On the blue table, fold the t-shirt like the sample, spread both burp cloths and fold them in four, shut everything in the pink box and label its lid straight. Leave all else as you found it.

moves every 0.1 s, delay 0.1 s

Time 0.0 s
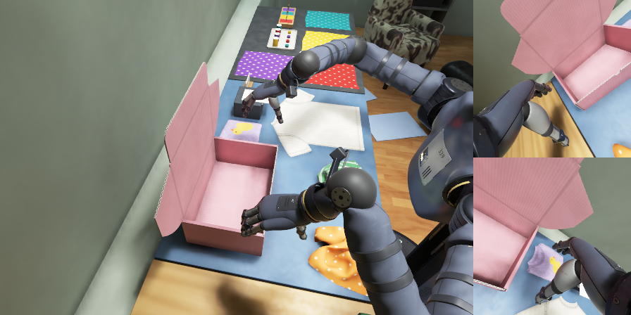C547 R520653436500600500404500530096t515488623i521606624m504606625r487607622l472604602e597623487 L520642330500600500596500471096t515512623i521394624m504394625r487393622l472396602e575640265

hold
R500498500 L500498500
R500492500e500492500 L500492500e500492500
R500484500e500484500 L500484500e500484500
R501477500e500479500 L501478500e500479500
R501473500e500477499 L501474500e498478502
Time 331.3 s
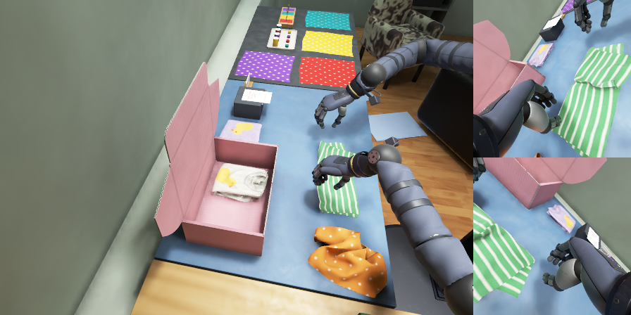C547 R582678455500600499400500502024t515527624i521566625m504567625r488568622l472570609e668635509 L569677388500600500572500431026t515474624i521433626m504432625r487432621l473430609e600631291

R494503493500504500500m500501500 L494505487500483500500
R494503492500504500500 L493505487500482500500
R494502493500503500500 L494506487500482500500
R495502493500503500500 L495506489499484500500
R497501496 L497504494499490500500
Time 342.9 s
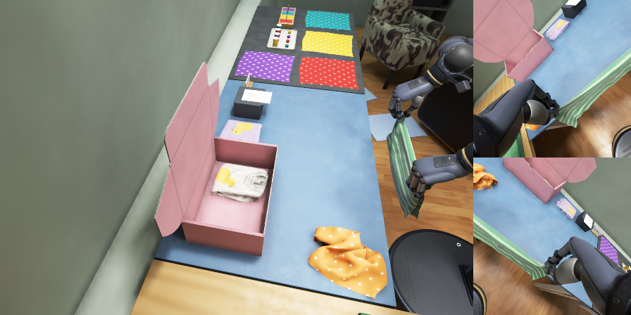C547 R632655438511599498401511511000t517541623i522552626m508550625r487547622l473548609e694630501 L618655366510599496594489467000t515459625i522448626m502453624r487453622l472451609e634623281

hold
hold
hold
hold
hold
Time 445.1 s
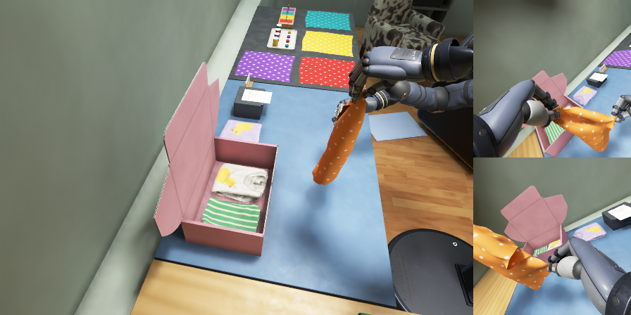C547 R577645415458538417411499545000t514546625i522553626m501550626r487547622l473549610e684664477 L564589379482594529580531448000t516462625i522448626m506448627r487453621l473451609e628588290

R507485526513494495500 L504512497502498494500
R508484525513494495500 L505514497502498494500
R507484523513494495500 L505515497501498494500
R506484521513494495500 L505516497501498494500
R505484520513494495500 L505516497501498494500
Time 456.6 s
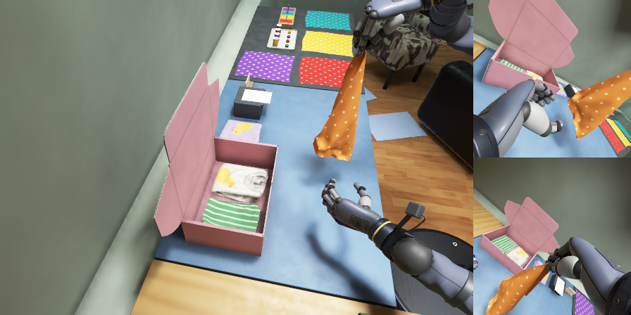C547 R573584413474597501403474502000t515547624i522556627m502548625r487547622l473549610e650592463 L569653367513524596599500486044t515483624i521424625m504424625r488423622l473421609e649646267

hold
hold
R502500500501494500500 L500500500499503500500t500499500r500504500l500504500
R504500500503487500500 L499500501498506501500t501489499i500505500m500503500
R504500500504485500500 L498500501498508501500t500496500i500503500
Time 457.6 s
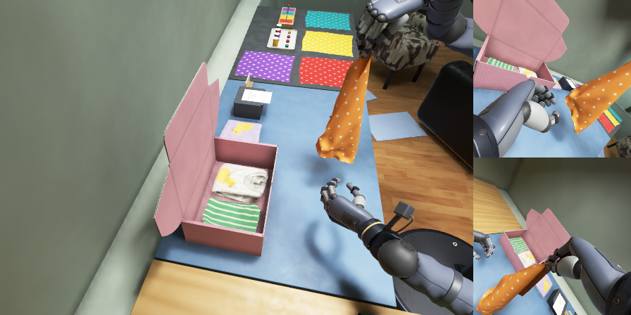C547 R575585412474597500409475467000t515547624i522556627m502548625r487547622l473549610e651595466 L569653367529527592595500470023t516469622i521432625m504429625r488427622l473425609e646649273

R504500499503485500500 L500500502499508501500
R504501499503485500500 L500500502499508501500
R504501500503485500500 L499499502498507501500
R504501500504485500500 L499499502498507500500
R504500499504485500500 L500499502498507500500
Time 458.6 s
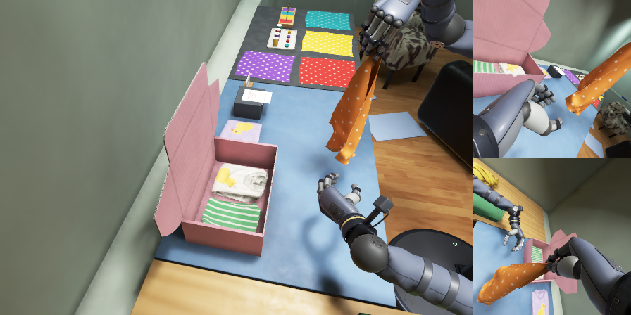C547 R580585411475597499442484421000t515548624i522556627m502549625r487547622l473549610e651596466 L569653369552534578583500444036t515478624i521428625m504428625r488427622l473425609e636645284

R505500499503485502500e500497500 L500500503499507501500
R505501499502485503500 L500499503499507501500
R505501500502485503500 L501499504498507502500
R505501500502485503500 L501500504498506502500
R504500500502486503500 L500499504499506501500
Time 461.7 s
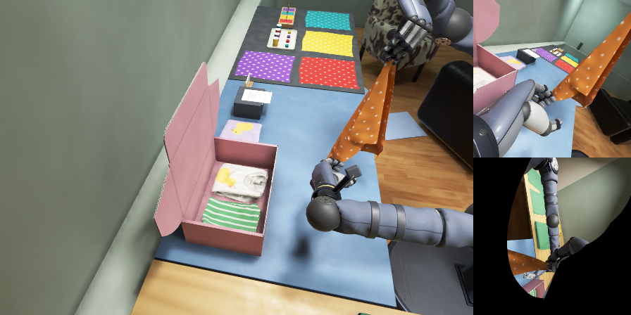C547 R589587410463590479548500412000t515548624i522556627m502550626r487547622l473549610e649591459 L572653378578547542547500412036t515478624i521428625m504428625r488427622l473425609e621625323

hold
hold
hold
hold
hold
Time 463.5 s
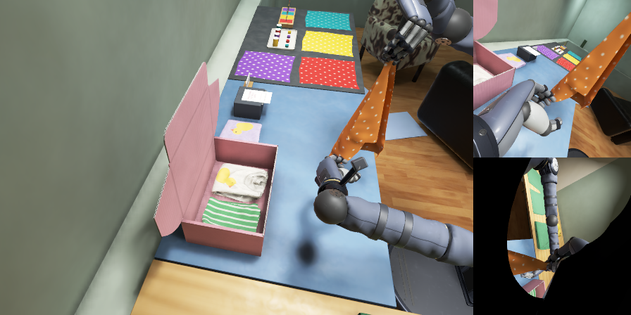C547 R589586410463590479548500413000t515548624i522556627m502550626r487547622l473549610e649591458 L576653381577548541550495413036t515479624i521428625m504428625r488427622l473425609e623632311

L518499514494495499500
L518499513494495499500
L517499513494495499500
L517499513494496499500
L517499514494496499500
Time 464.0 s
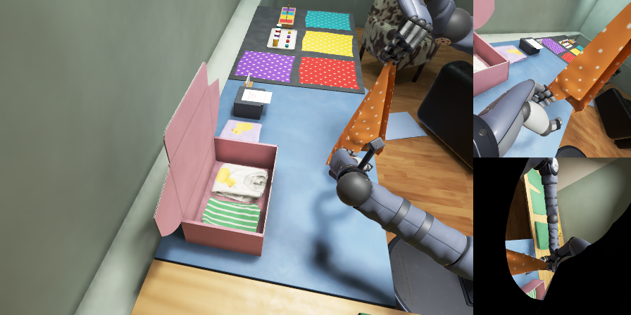C547 R589587410463591479548500412000t515548624i522556627m502550626r487547622l473549610e649591459 L585653389574552543557484420036t515479624i521428625m504428625r488427622l473425609e626635301

L517499513494495499500
L517499513494495499500
L513499510495497500500
L505499505498499500500
hold
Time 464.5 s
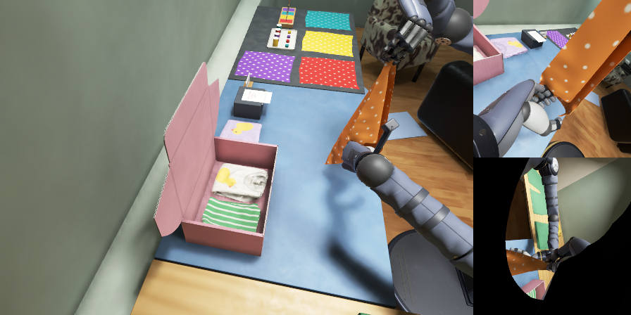C547 R589586410463590479548500412000t515548624i522556627m502550626r487547622l473549610e649591459 L594652395572555542563475427036t515479624i521428625m504428625r488427622l473425609e627635298

hold
hold
hold
hold
hold
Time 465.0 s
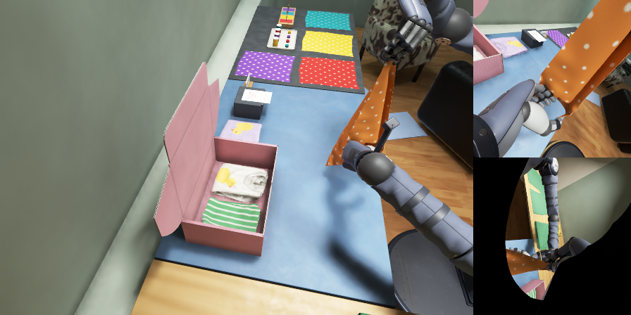C547 R589586410463590479548500412000t515548624i522556627m502550626r487547622l473549610e649591459 L594653396572555542563474427036t515479624i521428625m504428625r488427622l473425609e627635298

hold
L506501501t500496500i500505500m500504500r500505500l500505500
L512503503
L513505505t500496500m500504500
L511506506t500492499i500503499m500501500r500504500l500505500e501500496
L510507506t500499500i500501500m500501500r500501500l500501500e501501497
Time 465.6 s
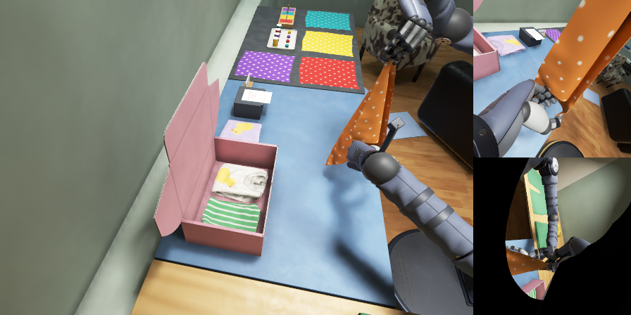C547 R589586410463590479548500412000t515548624i522556627m502550626r487547622l473549610e649591459 L598654397572555542563474427027t515474624i521433625m504432625r488432622l473430609e627636297

L509507506t500493498i500505499m500502499r500505500l500505500
L509508507t500503501i500498501m500499501r500499500l500499500
L508508507t500493499i500503500m500502500r500503500l500503500
L505505505t500504502i500497501m500500501r500497500l500497500
L502502502
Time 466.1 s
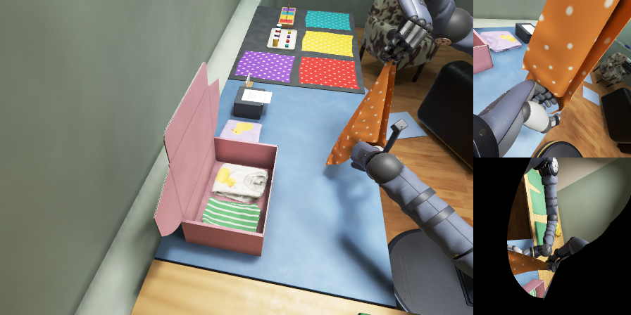C547 R589586410463590479548500412000t515548624i522556627m502550626r487547622l473549610e649591458 L603658401572555542563474427019t515469623i521435625m504433625r488435622l472434609e628638297

Lt500505501
hold
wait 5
Lt500494500i500506500m500506500r500506500l500505500
hold
Lt500494500i500507500m500506500r500506500l500505500
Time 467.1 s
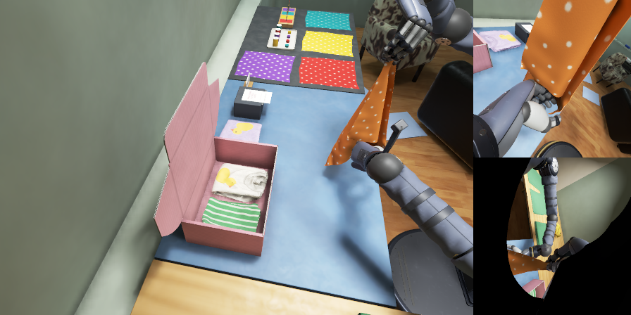C547 R589586410463590479548500412000t515548624i522556627m502550626r487547622l473549610e649591459 L603658401572555542563474427020t515471625i521435626m504436626r488435622l472433609e628638297

Lt500495500i500507500m500506500r500506500l500505500
Lt500495500i500507500m500506500r500506500l500505500
Lt500495500i500507500m500506500r500506500l500505500
Lt500495499i500507499m500506499r500506500l500505500
Lt499495500i500507499m500506500r500506500l500505500
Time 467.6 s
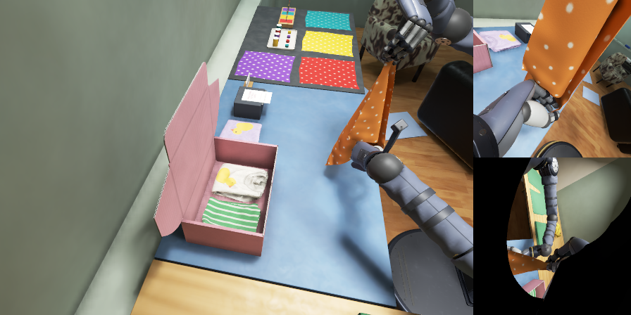C547 R589586410463590479548500412000t515548624i522556627m502550626r487547622l473549610e649591459 L603658401572555542563474427002t516463625i521446626m504445626r488445622l472441609e628638297

Lt499495500i500506499m500506500r500506499l500505500
Li500506498m500505500r500505499l500505500
Lt500492499m500504499l501505500
Lt502483494i499509496m501505497r500502500l501504500
Lt504468486i497516493m501509495
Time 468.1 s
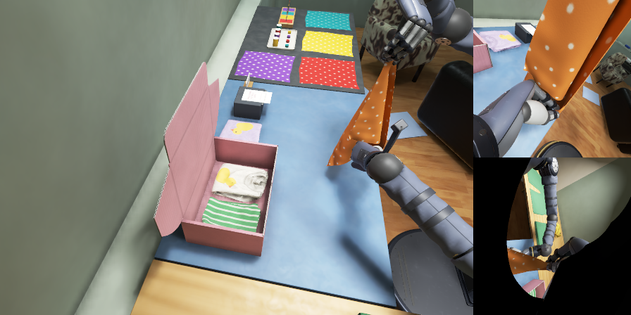C547 R589586410463590479548500412000t515548624i522556627m502550626r487547622l473549610e649591459 L603658401572555542563474427000t514462626i522451625m503451626r487452621l472449609e628638297

Lt507456476i496522489m502513493
hold
Lt507460477m502511494
Li496521489
hold
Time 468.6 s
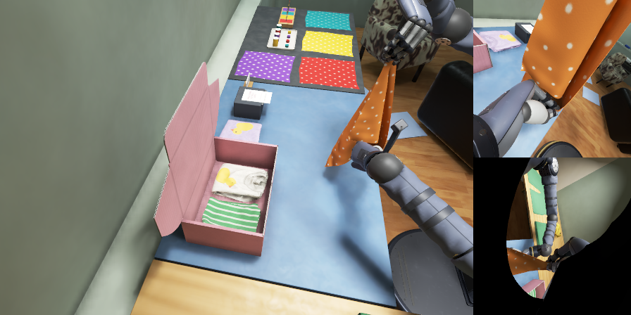C547 R589587410463590479548500412000t515548624i522556627m502550626r487547622l473549610e649591459 L603658401572555542563474427000t513457624i522452625m505454625r487453621l473451609e628638297

hold
hold
R502500503500506499500 L499499494499498502500
R503500506501512497500 L497498489498497504500
R503500508501515496500 L496497487498497504500
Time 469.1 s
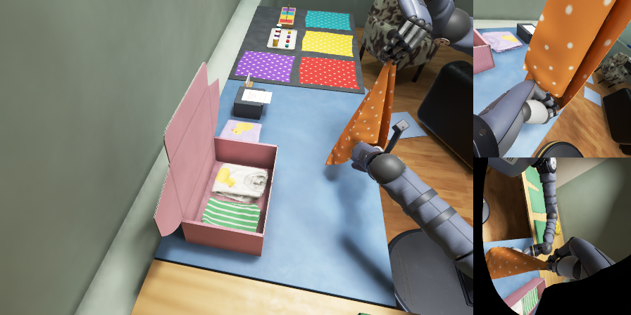C547 R589587411463591482543499410000t515548624i522556627m502550626r487547622l473549610e649591460 L602658399570557543565475428000t514457625i522452625m506454625r487453621l473451609e628638296

R503500507500515497500 L497496487499497504500
R502501508500515497500 L496495487499497504500
R502501508501515496500 L496495488499497504500
R502502508501515496500 L496495489499497504500
R502502508500515497500 L496495489499497504500m499510494
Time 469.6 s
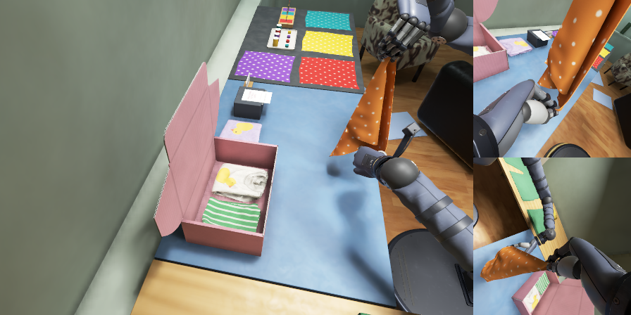C547 R591587415466594493515499401000t515548624i522556627m502550626r487547622l473549610e651594466 L600656393563563545571478433000t514457625i522452625m506454625r487453621l473451609e630635288

R502503509500515497500 L496495489498497504500
R502503508501515497500e507499512 L496495490498497504500
R503503508501515496500 L496494490499497504500
R503502508500515496500 L496494490499497504500
R502503509499515497500 L496493490498497504500
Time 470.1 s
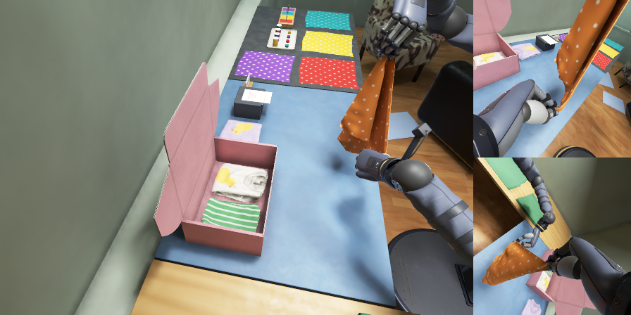C547 R592589420471596503487500401000t515548624i522556627m502549626r487547622l473549610e655594473 L597654387555569547576482437000t514457624i522452625m505454625r487453621l473451609e632632283

R502504510499515497500 L496493491497497504500
R502505511498515497500 L495493492496497505500
R502506511498515497500 L496492492496497505500
R502507511498514496500 L496491492497497505500
R502508511497514496500 L495491491497496505500
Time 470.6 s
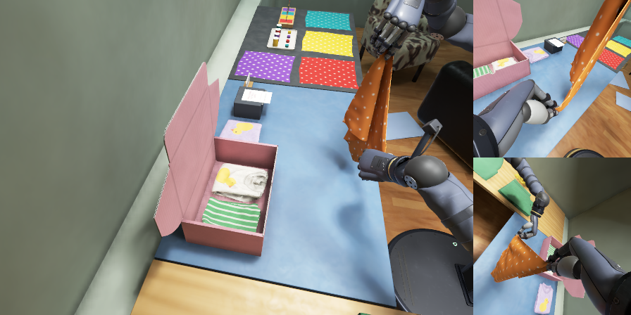C547 R593592426479597508460499408000t516548624i522556627m502549626r487547622l473549610e658596478 L595650382546576546581485443000t514457624i522452625m505454625r487453621l473451609e633628279

R502509511497515497500 L495491492496497505500
R502510512498515497500 L495490493496497504500
R503510511498515497500 L495490493496497504500
R502510511498515497500 L495489493496496505500
R502510510498515496500e509502510 L496489494496497505500e500488496
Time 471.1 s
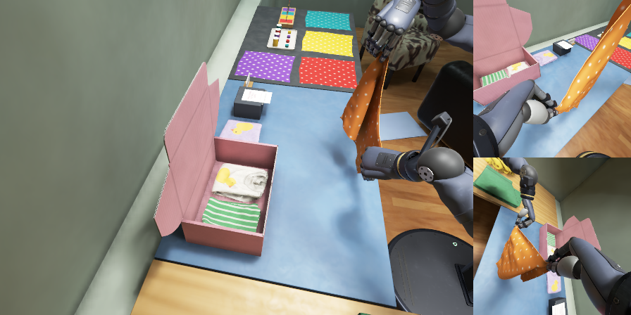C547 R595597432487599508436498423000t516548624i522556627m502549625r487547622l473549610e662600484 L591645378537583543585489449000t514457624i522451625m505454625r487453621l473451609e633624277

R502511510498514496500 L496489495497497505500
R502511509498514497500 L496488495497497505500
R501511509498515497500 L495489495496497505500
R501511508497515497500 L495489496495497504500
R501512508495514498500 L496488497495497504500
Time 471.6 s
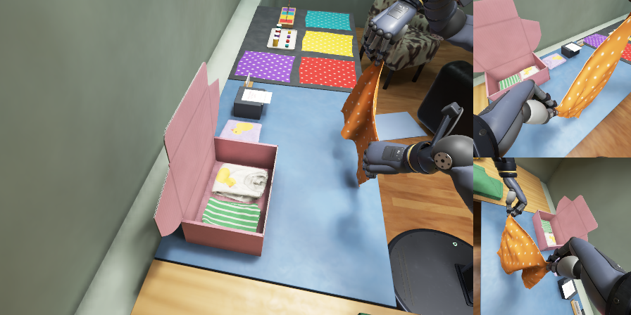C547 R596603437496600506417500444000t516548624i522556627m502549625r487547622l473549610e666602489 L588639375526588539589493455000t514457624i522451625m505453625r487453621l473451609e633619275

R501512508495514498500 L497487497494497504500
R501512508495514499500 L497487498494497504500
R501513507495514499500 L497487498494497504500
R502513507494514498500 L496487498494497504500t506462478
R502513506494515498500 L496485498494497505500
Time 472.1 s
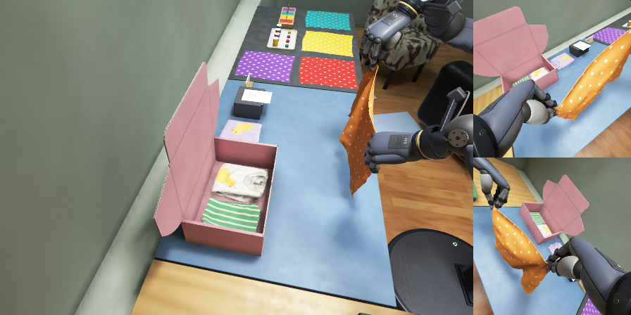C547 R596610441499600497405498468000t516548624i522556627m502549625r487547622l473549610e671606493 L586632373518594530592495461000t514457624i522451625m505454625r487453621l473451609e631613278

R501514506495515499500 L497485498494497505500
R501515506495514499500 L497485499494497504500
R501515506495514498500 L497485499494497504500
R501515505495514498500 L497485499494497504500
R501514505495513499500e507504505 L497486500494498504500
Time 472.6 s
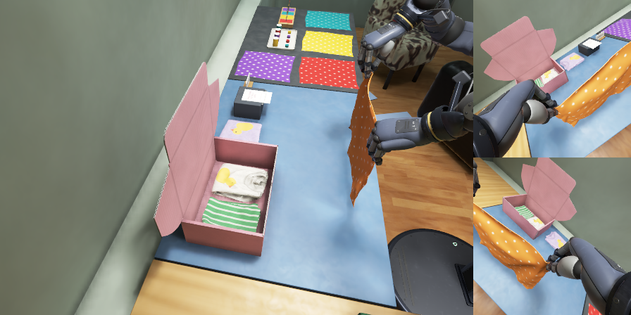C547 R597618444500599486400499495000t516548624i522556627m502549626r487547622l473549610e675611496 L584625372508598520594499466000t514456624i522451625m505454625r487453621l473451609e629606281

R501509503497508500500 L498491500e499488504
R500503501499503500500 L500496500499499501500e500493501
L500499499e500498500
hold
hold
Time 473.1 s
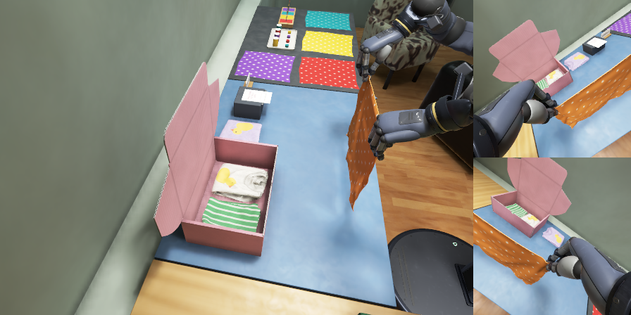C547 R597621445499599483400500505000t516548624i522556627m502549626r487547622l473549610e677612498 L583621372505598516595500468000t514456624i522451625m505454625r487453621l473451609e628602284

hold
R501499500
hold
hold
hold
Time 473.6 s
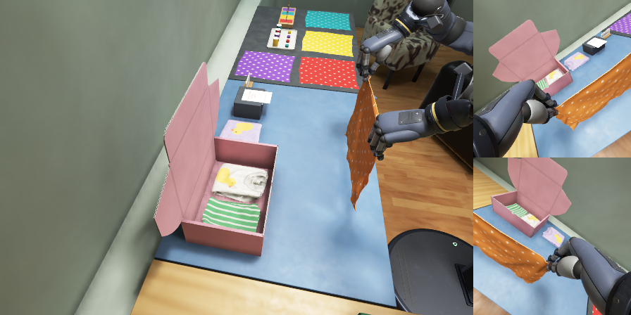C547 R597621445499599483400500505000t516548624i522556627m502549626r487547622l473549610e677612498 L583621372505598517595500468000t514456624i522451625m505454625r487453621l473451609e628602284

hold
hold
hold
R512501498500500496500 L512500497497501497500
R524502496501500492500 L523502494495501493500
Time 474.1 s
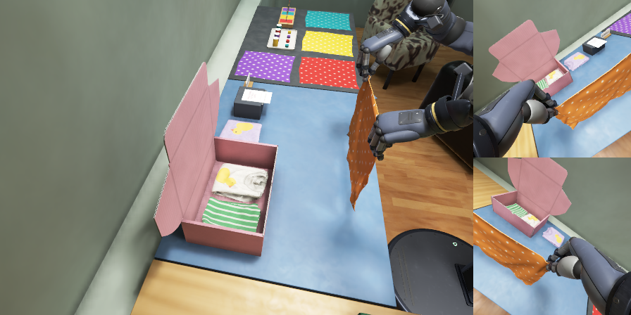C547 R598622445500599483400501505000t516548624i522556627m502549626r487547622l473549610e677611498 L583622372506599516595500468000t514456624i522451625m505454625r487453621l473451609e628602283

R529502495502500491500 L528502493495500492500
R528503494501500491500 L528503493495500492500
R527506494501500490500 L526505494495501492500
R526507495502500490500 L525507494495501491500
R526507495502499491500 L526508494495501492500
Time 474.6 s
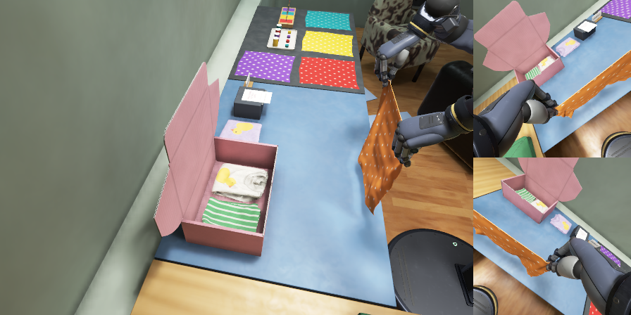C547 R613624442517598485402518505000t516548624i522557627m502549626r487547622l473549610e679610499 L599624368520598507593483467000t514456624i522450625m505454625r487453621l473451609e629601282

R527508495502499491500 L527509494495500493500
R529510494502500491500 L529510494495501493500e502497497
R529513494502499492500 L529512494494501493500
R524515495502499492500 L524515495494501493500
R517517497502499492500e504497503 L517517497495501494500
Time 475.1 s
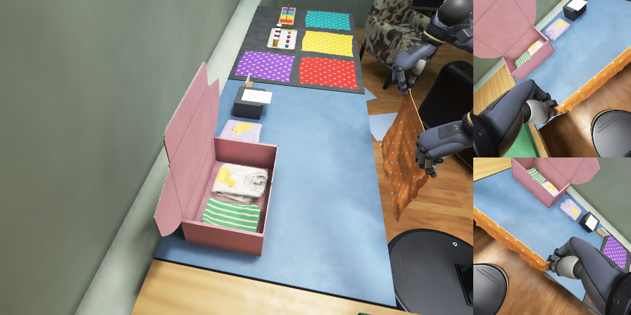C547 R629629439531594489405532505000t516548624i522557627m502549626r487547622l473549610e681611500 L614629364533594497589468469000t514456624i522450626m505453625r487453621l473451609e629601281

R508521498503499495500e505496503 L508521499496501497500e499505501
R502525499503499499500e505502502 L502525500497501500500e499510500
R499529500503499501500 L500528500498501502500e499513501
R499532500503499502500 L499532500498502503500e500514499
R498531500503499502500 L498530501498502503500
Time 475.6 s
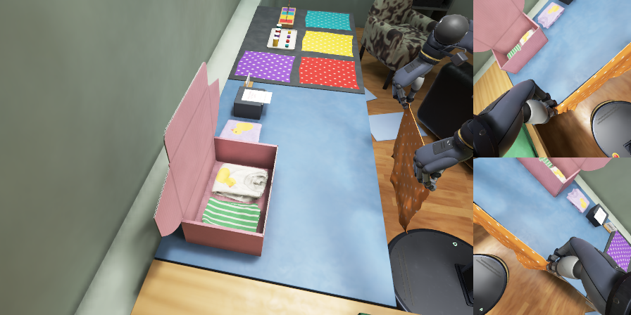C547 R632642438536593495407536505000t516549624i522557627m502549626r487547622l473549610e684612502 L618643364535593491588464469000t514455624i522450626m505453625r487453621l473451609e629605282

R496529501503499502500 L497529501498501503500
R492528502502499503500 L493528501499500504500
R489527503501499503500 L488527502501500504500
R484526504500500503500 L484525502501500503500
R480524504500500504500 L481524503501500503500
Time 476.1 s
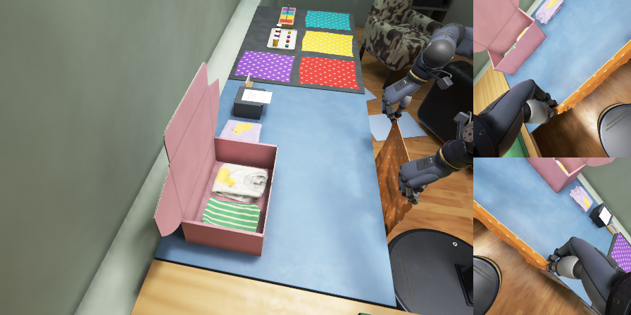C547 R629658439532595498405532505000t516549624i522557627m502549626r487547622l473549610e685619502 L614658365530595489590468469000t514455624i522450626m505453625r487453621l473451609e629612282

R479523505501500504500 L478522504501500503500
R478521505 L478520504501500503500
R478519505500500502500 L477519504
R477518505500500502500 L477518504
R476517506 L476516504e497503508
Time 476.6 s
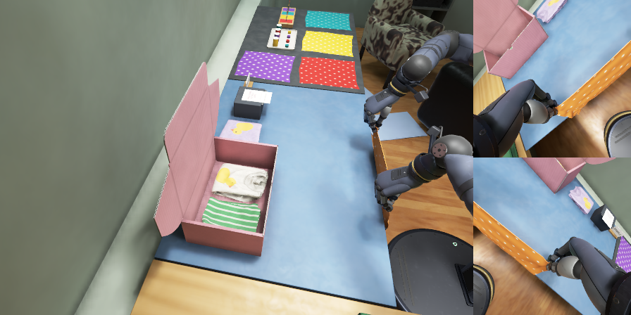C547 R617669441528596498404528505000t516548624i522557627m502549626r487547622l473549610e683624500 L603669367527596490591472469000t514455624i522450626m505453625r487453621l473451609e628619284

R474516506 L474515504501500502500
R473515506 L473514505
R473514506 L473514505
R472513506500500502500 L471513505
R472513506 L471512505
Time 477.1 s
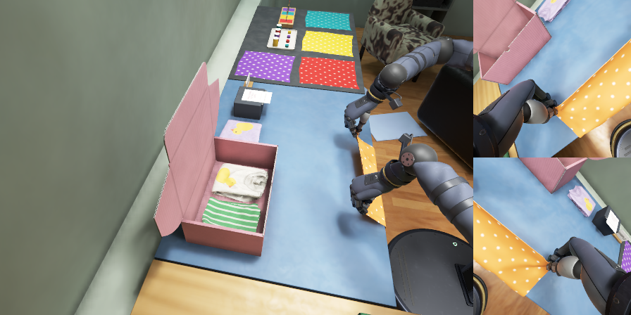C547 R603677444528596498404528505000t516548624i522557627m502549626r487547622l473549610e677628495 L589677370526596491591473468000t514455624i522450626m505453625r487453621l473451609e626622289

R472512506 L472511505
R472512506501500500500 L472511505
R473512506 L472511505
R472511506500500499500 L471511505499500500500
R472510507500500499500 L471510505499500499500
